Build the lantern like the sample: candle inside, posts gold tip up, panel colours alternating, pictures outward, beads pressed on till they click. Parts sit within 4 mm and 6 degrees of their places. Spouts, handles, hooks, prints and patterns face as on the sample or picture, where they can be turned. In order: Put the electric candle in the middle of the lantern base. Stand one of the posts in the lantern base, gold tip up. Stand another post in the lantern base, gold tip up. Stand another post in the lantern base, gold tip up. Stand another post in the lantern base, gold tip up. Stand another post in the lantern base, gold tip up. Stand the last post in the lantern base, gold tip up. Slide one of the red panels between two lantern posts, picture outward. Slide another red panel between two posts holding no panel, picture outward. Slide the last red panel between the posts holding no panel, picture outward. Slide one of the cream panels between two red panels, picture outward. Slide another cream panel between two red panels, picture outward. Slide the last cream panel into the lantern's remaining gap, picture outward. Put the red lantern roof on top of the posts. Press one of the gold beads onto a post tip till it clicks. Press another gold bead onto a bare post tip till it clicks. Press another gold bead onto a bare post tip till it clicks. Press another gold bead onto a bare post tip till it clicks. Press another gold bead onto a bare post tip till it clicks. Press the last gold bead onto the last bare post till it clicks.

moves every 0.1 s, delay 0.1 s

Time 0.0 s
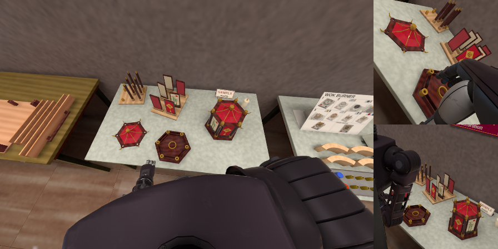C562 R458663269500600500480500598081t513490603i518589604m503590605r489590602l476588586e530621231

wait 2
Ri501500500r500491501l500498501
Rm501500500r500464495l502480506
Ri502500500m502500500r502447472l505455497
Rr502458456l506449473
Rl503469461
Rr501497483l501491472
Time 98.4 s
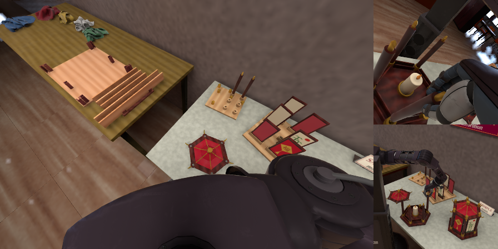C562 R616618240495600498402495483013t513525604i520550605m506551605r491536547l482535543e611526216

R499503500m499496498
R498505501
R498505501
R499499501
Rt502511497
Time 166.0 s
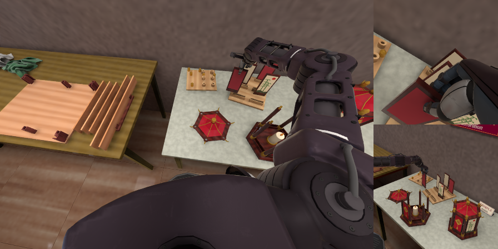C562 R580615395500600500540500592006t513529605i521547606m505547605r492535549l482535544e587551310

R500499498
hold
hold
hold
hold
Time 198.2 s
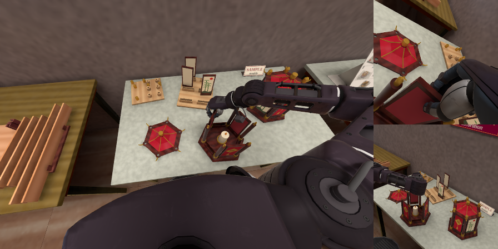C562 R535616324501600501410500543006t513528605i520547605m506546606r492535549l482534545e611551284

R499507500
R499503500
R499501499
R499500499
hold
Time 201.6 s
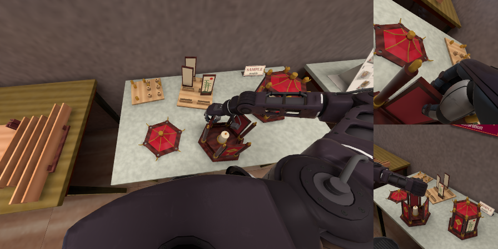C562 R535627324501600502409500542016t513523605i520552606m506552606r492535550l482534545e609555286

Rt500497500m500505500l500499503
hold
Rr500500502
Rl500500501
hold
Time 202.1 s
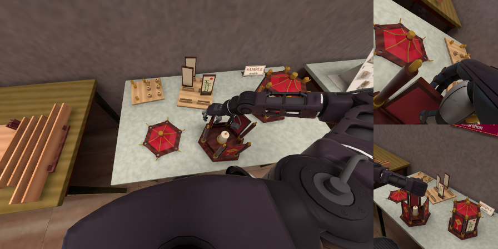C562 R535627324501600502409500542035t513516605i520563606m506563605r492535553l482533549e609555287

R499499500r500499501
R499498500
R499495500
R499490499
R499483499r500500501
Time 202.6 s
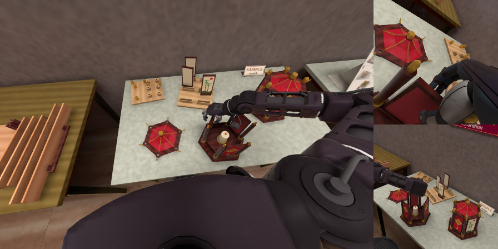C562 R535626324501600502409500542035t513516605i520563606m506563605r492534555l482533550e609555286

R499477499
R498468499500504500500
R499458500500510500500
R499455507499515500500
R500459518499518500500
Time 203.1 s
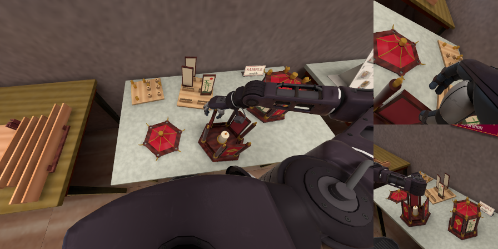C562 R535612324501600502412499548035t513516605i520563606m506563605r492534556l482533550e612551283

R500474533499519500500
R501492545500519500500e489496520
R502505552500519500500
R502509554500519500500
R502510553500519500500
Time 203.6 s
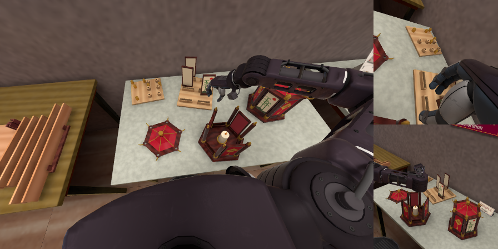C562 R536602342501600501432500574034t513516605i520563606m506563605r492534556l482533550e608548290

R502510553501519500500
R502510553501519500500
R503510553501519500500e474503526
R503510553501519500500
R503510553501519500500
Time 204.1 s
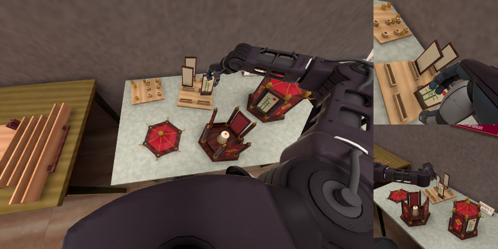C562 R537606369500600500460500592034t513516605i520563606m506563605r492534556l482533550e596550303

R502510550500518500500
R502510546501517499500
R502510537501514499500
R501511527501511499500
R501511517501508500500
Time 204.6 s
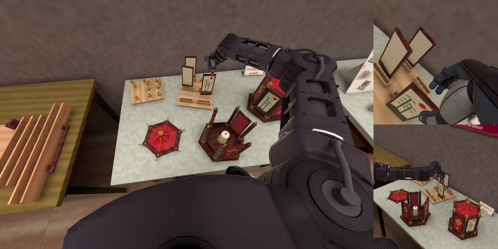C562 R539611393500600499490501599034t513516605i520563606m506563605r492534556l482533550e579554315

R501511509501505500500
R500509504501503500500
R499506501501502499500
hold
hold
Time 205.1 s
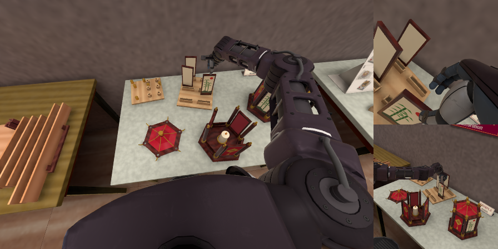C562 R539616399499600500499500600034t513516605i520563606m506563605r492534556l482533550e572557318

R500500499
hold
hold
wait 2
R499498498
hold
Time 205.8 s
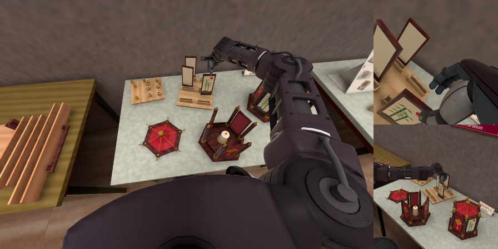C562 R540616399500600500499500600034t513516605i520563606m506563605r492534556l482533550e572557318

hold
hold
R499505498t500506500i500494500m500495500
R499512498
R499519498t500506500i500494500m500495500
R499521498t500505500i500493500m500495500e494508500
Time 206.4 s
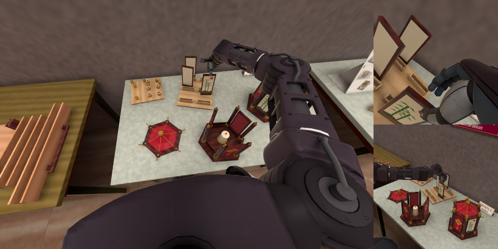C562 R540619399500600500499500600025t513521605i520558606m506559605r492534556l482533550e572558318

R499518498t500505500i500494500m500495500
R499513499t499505500i500493500m500495500
R499508499t499505500i500493500m500494500
R500504499t500505500i500493500m500494500
Rt500506500i499493500m500494500
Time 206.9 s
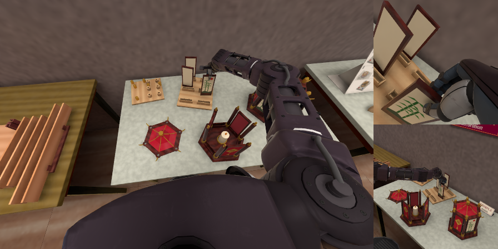C562 R540628399500600500499500600009t512528605i521548606m506551606r492534556l482533550e569563318

Rt500501500i499498499m500494500
Ri499499498
Rt501510497i499494498m499498498r500500499
Rt502517494i499492497m499497497r500500497l501501498
Rt502520493i498490497m499495497
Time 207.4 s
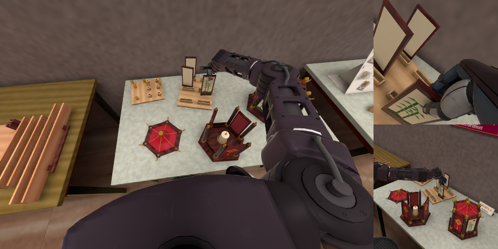C562 R540628399500600500499500600006t512528605i520546606m505547606r492534555l482533550e569563318

Rt502517494
Rm500493496r500500498l500500498
Rr500500498
hold
Rm499494497r500500498l500500498
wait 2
R499493499t502515496m499495498r500500498l500501498
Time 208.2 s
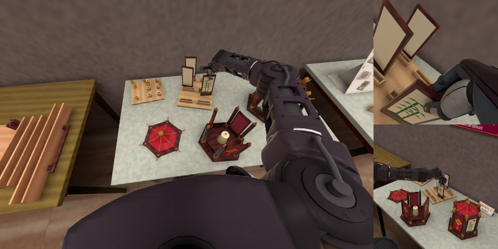C562 R540628399500600500499500600004t512529605i521546607m506547605r492534550l482533545e569563318

R499486499t502513496i498492497
R499477499500499500500t502512496r500501498
R499469498500498500500i498493498m500495498
R500458497500494500500t502511497i498494498m500496498
R500449496500490500500r499501500
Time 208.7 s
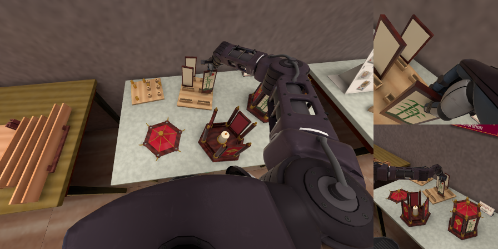C562 R540618398500600500497500600005t512529605i521545607m506548606r492535548l482534543e572559317

R501444494500487500500t503510497l500500501e517473495
R502443491499487500500i499496499e517472493
R504444487499487500500i499497499r500500501e518475491
R506446482500487500500e520478489
R509450473500486501500
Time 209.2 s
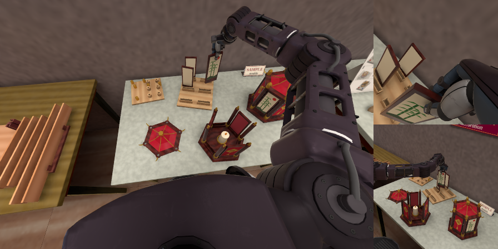C562 R541591394500600500475500597005t511528605i521544606m506547605r491535548l482534544e581547314

R512457465500486500500
R516469456500487500500t504511497l501500501
R518481450499487500500
R520490446499487500500
R520495445499486500500
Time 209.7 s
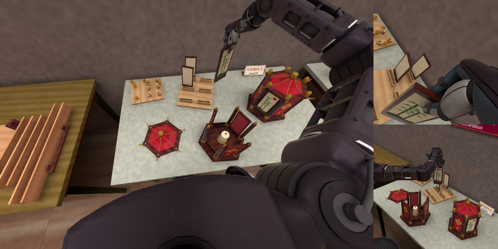C562 R549573374500600500453500588005t512528605i520544606m506547605r491535549l482534545e597540302

R520497444499486500500
R520497444499487500500
R520497445499487500500
R520497445499487500500
R520497446499487500500
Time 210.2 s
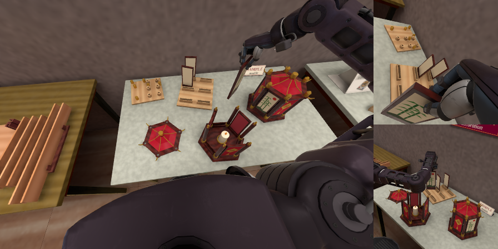C562 R559571347500600501434500575005t512528605i520544606m506547605r491535549l482534545e613543281

R520497445499486501500
R520497445499486501500
R520497446499487500500
R518498450499488500500
R516501456499489500500
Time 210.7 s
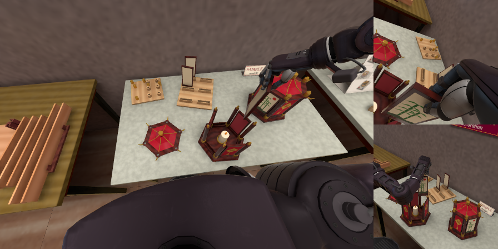C562 R570569319500600501418499557005t512528605i521544606m506547605r491535549l482534545e620545255

R512503465498491500500
R509505474498493500500
R506506483499495500500e499493479
R504506490e498490483
R501505495499498499500
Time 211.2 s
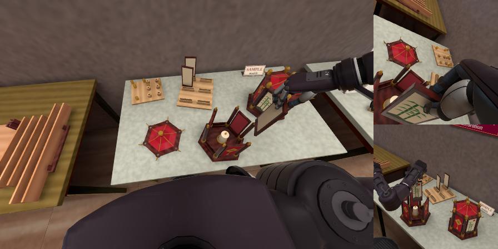C562 R575572305499600500411499546005t512528605i521544606m506547605r491535549l482534545e620547238

R500504498
hold
R499501501
hold
hold
hold
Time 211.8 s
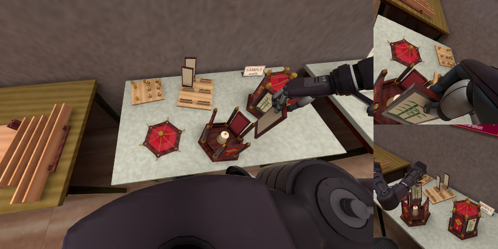C562 R576574304500600499410500544005t512528605i521544606m506547605r491535549l482534545e620546236

hold
hold
R498500502e499496498
hold
R498500501500500500500
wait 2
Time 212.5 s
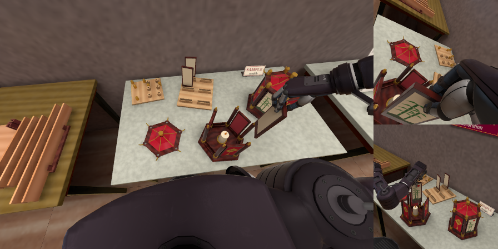C562 R575574304500600499410500544005t512528605i521544606m506547605r491535549l482534545e620544236

R498506501500505500500
R497513502499509501500
R497520502498511501500
R498525501498510500500
R498534501499506500500
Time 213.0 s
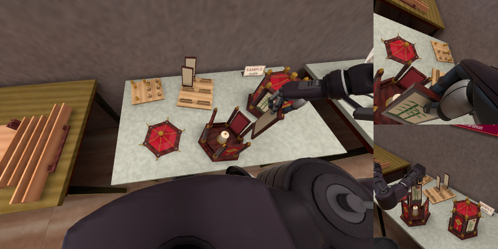C562 R575579305499600498415500553005t512528605i521544606m506547605r491535549l482534545e619544234

R498541500
R499546500
R499547501
R499546501e502504509
R499543500e502506510
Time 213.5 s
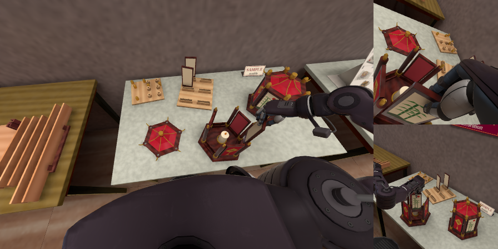C562 R575600305498600497418500558005t512528605i521544606m506547605r491535549l482534545e619543235

R499534500
R498526500
R498518500
R499513500
R499508500
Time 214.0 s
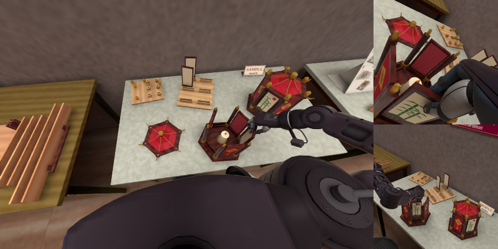C562 R575616305498600497418500557005t512528605i521544606m506547605r491535549l482534545e620545240

R499504500
hold
hold
hold
R498501501
R499502501
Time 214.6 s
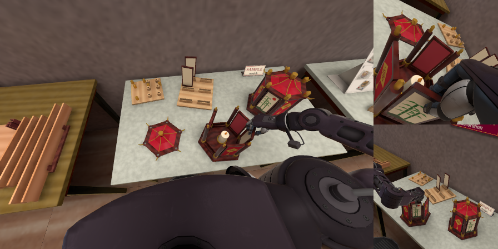C562 R575618305498600497418500558005t512528605i521544606m506547605r491535549l482534545e620545241

R499503500499501500500
R499504500
R499505500
R499505500
R498505500
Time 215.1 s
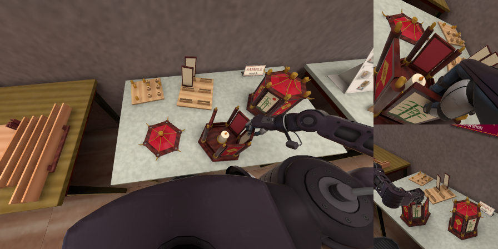C562 R575621305498600496419501558005t512528605i521544606m506547605r491535549l482534545e620545242

R498505500
R499504500
R499504500
R499505500
R499505501
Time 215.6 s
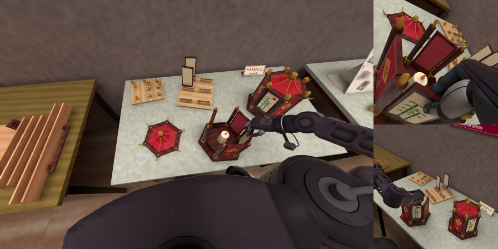C562 R575623305498600497419501558005t512528605i521544606m506547605r491535549l482534545e620545243

R499505501
R498505500
R498504500
R498503500
R499502500
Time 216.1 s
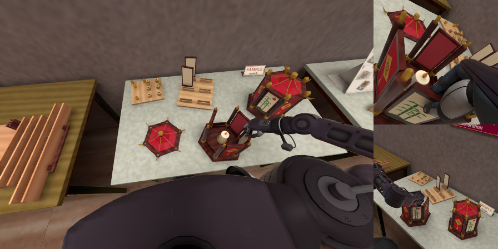C562 R575626305498600497419501558005t512528605i521544606m506547605r491535549l482534545e620546245

R499501500
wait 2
Rt502506499i499498500m500498500
Rt499500500i500501500m500499500
Rt500498500i500502501m500502500
Rt500496499i500504500m500504499
